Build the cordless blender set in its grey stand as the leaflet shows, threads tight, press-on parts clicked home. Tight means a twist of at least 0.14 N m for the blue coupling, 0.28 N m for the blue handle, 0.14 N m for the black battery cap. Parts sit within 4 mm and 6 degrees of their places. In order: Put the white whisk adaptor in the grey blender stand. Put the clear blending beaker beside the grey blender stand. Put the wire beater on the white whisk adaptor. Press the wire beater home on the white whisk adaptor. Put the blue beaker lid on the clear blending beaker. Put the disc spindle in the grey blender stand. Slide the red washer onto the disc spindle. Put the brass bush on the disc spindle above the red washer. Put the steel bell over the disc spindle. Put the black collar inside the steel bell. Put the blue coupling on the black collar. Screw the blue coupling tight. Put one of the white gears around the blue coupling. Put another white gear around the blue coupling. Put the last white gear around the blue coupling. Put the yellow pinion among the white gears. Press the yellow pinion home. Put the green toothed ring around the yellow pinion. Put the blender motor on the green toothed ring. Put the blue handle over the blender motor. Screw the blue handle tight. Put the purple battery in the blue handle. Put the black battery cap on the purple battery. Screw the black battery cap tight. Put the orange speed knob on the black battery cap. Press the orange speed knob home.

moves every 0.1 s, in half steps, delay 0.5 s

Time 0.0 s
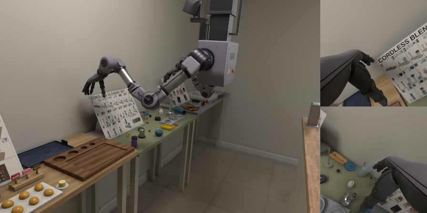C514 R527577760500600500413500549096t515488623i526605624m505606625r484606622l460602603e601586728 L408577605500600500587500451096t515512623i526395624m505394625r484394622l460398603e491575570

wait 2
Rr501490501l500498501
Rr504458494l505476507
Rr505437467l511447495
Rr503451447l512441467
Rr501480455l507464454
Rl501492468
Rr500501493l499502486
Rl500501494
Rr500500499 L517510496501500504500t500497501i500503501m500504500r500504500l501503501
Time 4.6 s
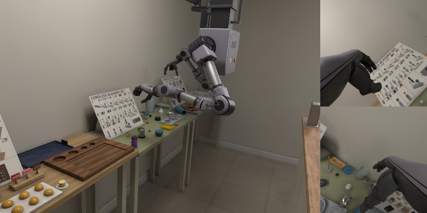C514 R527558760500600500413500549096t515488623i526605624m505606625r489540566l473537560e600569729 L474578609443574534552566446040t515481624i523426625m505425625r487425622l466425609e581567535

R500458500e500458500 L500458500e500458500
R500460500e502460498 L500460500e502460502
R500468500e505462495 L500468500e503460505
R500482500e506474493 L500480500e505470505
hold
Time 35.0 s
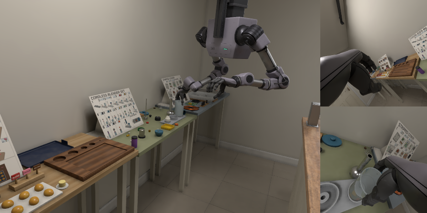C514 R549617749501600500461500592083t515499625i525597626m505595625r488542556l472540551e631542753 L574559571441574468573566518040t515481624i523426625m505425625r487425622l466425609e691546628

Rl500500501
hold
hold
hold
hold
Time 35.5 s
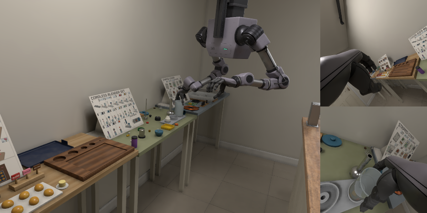C514 R549617749501600500461500592096t515489623i526605624m505606625r489540566l473537559e631542753 L574559571441574468573566518040t515481624i523426625m505425625r487425622l466425609e691546628

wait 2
R498468500500496498500
R490440498501492496500t500506501i500498500m500499500
R467440491502482490500t500509501i500495501m500495500
R442462484503472484500t500511501i499493501m500492500
R423476477506466481500t500511500i499491500m500490500
R419488477506466481500t500511500i499490500m500490500
R420498475508466481500t500511500i499490500m500489500
R418504474510466482500t500510500i499490500m500489500
R421514475510468484500t500511500i499490500m500489500
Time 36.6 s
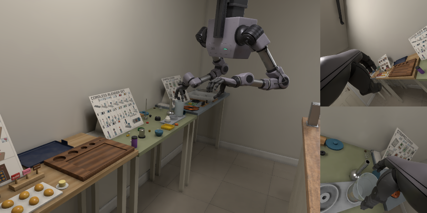C514 R546608748504600501455501589094t515494624i526602625m505604625r489540566l473537559e630541755 L574559571441574468573566518040t515481624i523426625m505425625r487425622l466425609e691546628

R427530476510466484500t499511500i499490500m500489500
R446550482512466484500t499510500i499490500m500490500
R462566486513466486500t500509500i499489500m500490500
R482576490513468488500t500502500i499494500m500495500
R492574498512470490500t500503500i499495500m500495500
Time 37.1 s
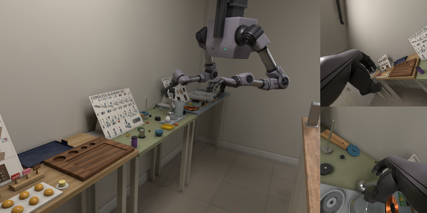C514 R526605742520597511430506571060t516512624i524586626m505587625r489540566l473537559e608553754 L574559571441574468573566518040t515481624i523426625m505425625r487425622l466425609e691546628

R484546525512472492500t500502499m500498499
R468518556512474492500t501515496i499492498m500493498r500500499l500501498
R450502581512474492500t500501500i500498500m500497500r500500501l500501500
R444500588512472492500t501506499i500496499m500497499r500500499l500500499
R444502590514472493500t500494502i500502501m500501501r500500501l500500501
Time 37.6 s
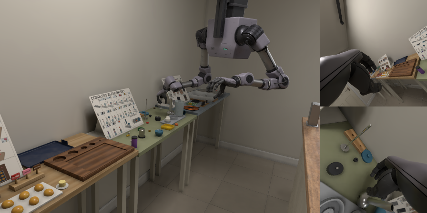C514 R512619738528592529413511548031t515525625i523571626m505571625r489540566l473537559e595560744 L574559571441574468573566518040t515481624i523426625m505425625r487425622l466425609e691546628

R447502595515470495500
R461500598515470495500l500500501
R478500604517470496500
R495502609517470497500
R509502610517470497500
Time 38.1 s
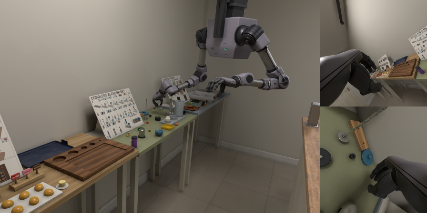C514 R503625754526585546405515526019t515532623i522565625m505565624r489540566l473538559e587557755 L574559571441574468573566518040t515481624i523426625m505425625r487425622l466425609e691546627

R522502609517470497500
R528502608516470499500
R533504605516472501500
R531508595514474501500
R523516572510480500500
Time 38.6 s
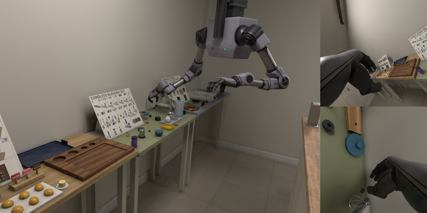C514 R494625782515575564402518501024t515528625i522566626m505566625r489540566l473538559e580548773 L574559571441574468573566518040t515481624i523426625m505425625r487425622l466425609e692546627

R516520550506488501500
R507516524504494501500
hold
hold
hold
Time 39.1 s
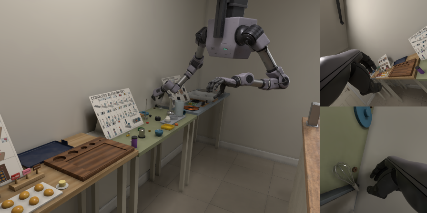C514 R500626810497564576404520479024t515528625i522566626m505566625r489540566l473538559e583534787 L574559571441574468573566518040t515481624i523426625m505425625r487425622l466425609e692546627

R500520502496502499500
R501542504494502499500
R501552504492502498500
R501552506492502498500t500503500i500497500m500498500
R498542508492502498500t500506500i499494500m500495500
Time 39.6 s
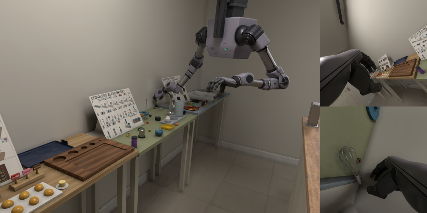C514 R502629817492562578406521474024t515528625i522566626m505566625r489540566l473538559e583534787 L574559571441574468573566518040t515481624i523426625m505425625r487425622l466425609e691546628

R501530506494502499500i499494500
R501514504496502499500t500505500i499494500m500495500
Rt500505500i499494500m500495500
Rt500505500m500495500
Rt500500499i500499499m500497500
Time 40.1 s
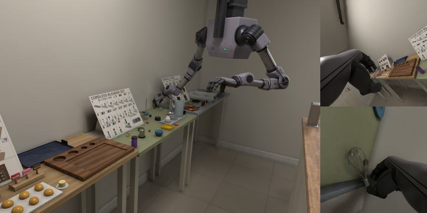C514 R502639818494565575406521474023t515528625i522566626m505566625r489540566l473538559e579540781 L574559571441574468573566518040t515481624i523426625m505425625r487425622l466425609e691546628

Rt501517494i499490496m500494497r500500499l500500499
Rt504532486i499482493m500487493r500500497l500500497
Rt506541478i498477490m500482489
Ri498477489m500482489r500500497l500500498
Ri498476489m500481489r500500497l500500498
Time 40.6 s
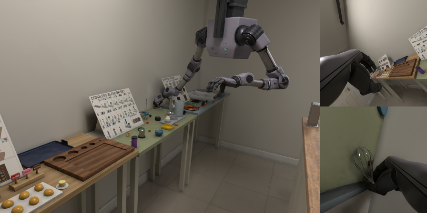C514 R502643818495568573405521475010t515534625i521558627m505559626r489540566l473538559e576542779 L574559571441574468573566518040t515481624i523426625m505425625r487425622l466425609e691546628

Rr500500497l500500498
R500496498r500500497l500500498
R506470489
R513442476r500501497l500501498
R515432458492500498500
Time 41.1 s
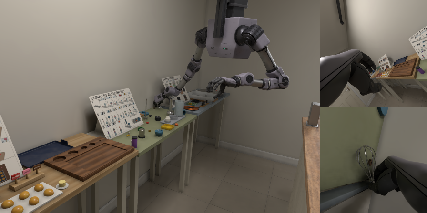C514 R502643819495568573405521475005t514537624i521557626m505558625r489540563l473538557e576542779 L574559571441574468573566518040t515481624i523426625m505425625r487425622l466425609e691546628

R509436439482500496500
R499454420473500494500r500501499l500501498
R492474410465500491500
R488484403463500490500
R485488405463500492500t507538479r500501499l500501499
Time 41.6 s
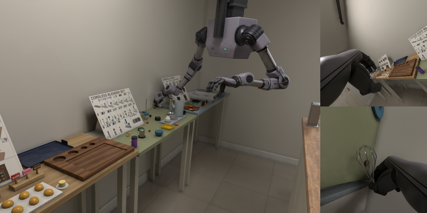C514 R503636816495568573405520475005t514538624i521558626m505558625r489540559l473538554e582538784 L574559571441574468573566518040t515481624i523426625m505425625r487425622l466425609e691546627

R484490404461502492500
R483490406461502492500
R483490408463500492500
R487490407463500492500
R495490407463500492500
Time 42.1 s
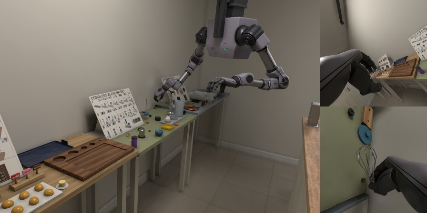C514 R503626795500584554407519470005t514538624i521557626m505558625r488542557l472540551e584527793 L574559571441574468573566518040t515481624i523426625m505425625r487425622l466425609e691546628

R503492407461500492500
R514492407461500492500
R523492409461502492500
R531494413463502492500
R537494414461500492500
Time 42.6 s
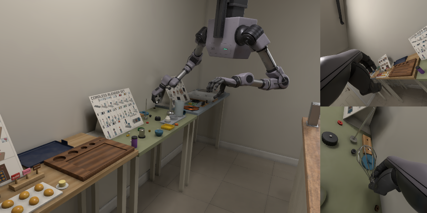C514 R499625768506597522408514465005t514537624i521557626m505558625r488543556l472540550e580527792 L574559571441574468573566518040t515481624i523426625m505425625r487425622l466425609e691546628

R541494415461500492500
R542494417461500492500
R542496417463500490500
R542496419463500490500
R544498417463500492500
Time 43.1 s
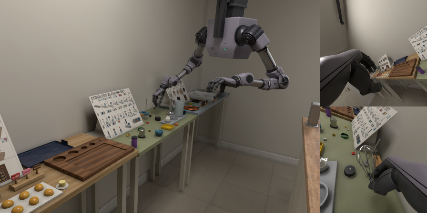C514 R504623743513598488408508461005t514537624i521557626m505558625r488543556l472540550e582531790 L574559571441574468573566518040t515481624i523426625m505425625r487425622l466425609e691546628

R541500423465502493500t508538479i498475488
R531508439473500494500
R524514456480500496500
R513512478491500496500
R506504493
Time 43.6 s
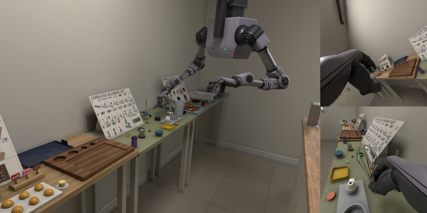C514 R515621719520587455408501460005t514538624i521557626m505558625r488543556l472540550e588537785 L574559571441574468573566518040t515481624i523426625m505425625r487425622l466425609e691546628

hold
R500500502500500500500
hold
hold
R500502500
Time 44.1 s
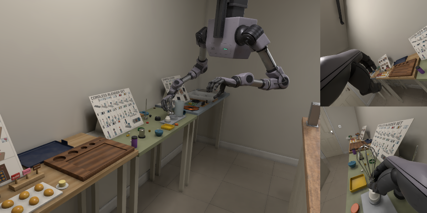C514 R523622703523574437408496461005t515537624i521557626m505557625r488543556l472540550e592543777 L574559571441574468573566518040t515481624i523426625m505425625r487425622l466425609e691546628

R500504502
R500506502
R500508502
R500508500
R500506500
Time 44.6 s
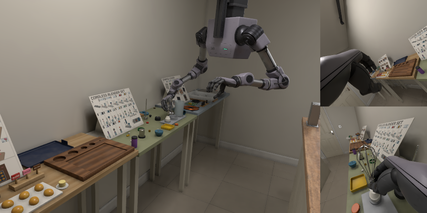C514 R523622703524574437408496461005t515537624i521557626m505557625r488543556l472540550e592543777 L574559571441574468573566518040t515481624i523426625m505425625r487425622l466425609e691546628

R500504500
R500504500
R500504500
R500504500
R500506500
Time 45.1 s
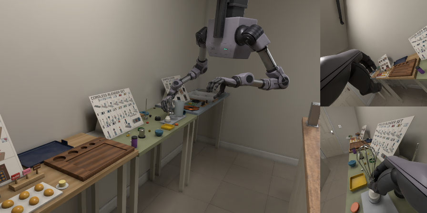C514 R523624704524574437408496461005t515537624i521557626m505557625r488543556l472540550e592544777 L574559571441574468573566518040t515481624i523426625m505425625r487425622l466425609e691546628

R500500500
hold
hold
hold
hold
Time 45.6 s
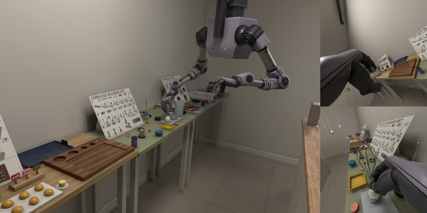C514 R523625703524574437408496461005t515537624i521558626m505557625r488543556l472540550e592544776 L574559571441574468573566518040t515481624i523426625m505425625r487425622l466425609e691546628

hold
hold
R500502500
R500504500
R500506500
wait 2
R504504501
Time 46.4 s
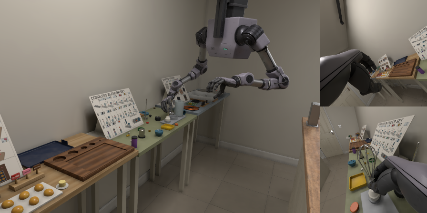C514 R523625704524574437408496461005t516537624i521558626m505557625r488543556l472540550e592544776 L574559571441574468573566518040t515481624i523426625m505425625r487425622l466425609e691546628

R503502503
R504502501
R504500499
R500498498
R498500498
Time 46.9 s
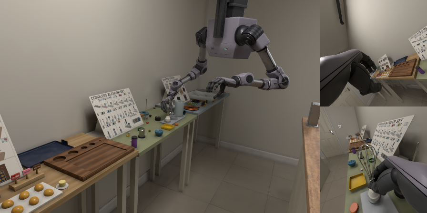C514 R522625703524574437408496461005t516537624i521558626m505557625r488543556l472540550e591544776 L574559571441574468573566518040t515481624i523426625m505425625r487425622l466425609e691546628

R498502498
R500506500
R500506500
R500504500t505537480i498474487m500482490
R502506500
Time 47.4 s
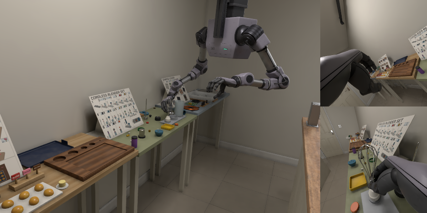C514 R523625703524574437408496461005t516537624i521558626m505557625r488543556l472540550e592544776 L574559571441574468573566518040t515481624i523426625m505425625r487425622l466425609e691546628

R502506500
R500506500
R502506500
R502506500
R502508500500500500500
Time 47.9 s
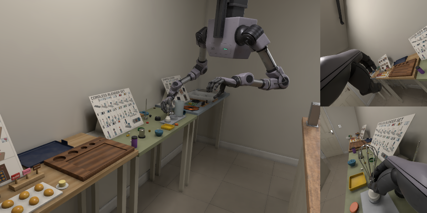C514 R523626703524574437408496461005t516537624i521558626m505557625r488543556l472540550e591545775 L574559571441574468573566518040t515481624i523426625m505425625r487425622l466425609e691546628

hold
hold
hold
hold
R502500500
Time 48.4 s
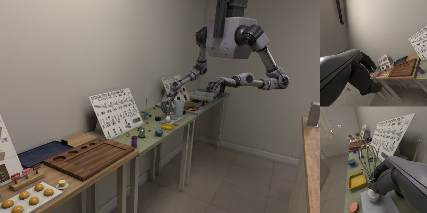C514 R522627703524574437408496461005t516537624i521558626m505557625r488543556l472540550e591545775 L574559571441574468573566518040t515481624i523426625m505425625r487425622l466425609e691546628

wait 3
R500502500
hold
R502502500497500503500
R504504501496500509500
R506506501496500509500
R504510501499500506500
R502512498
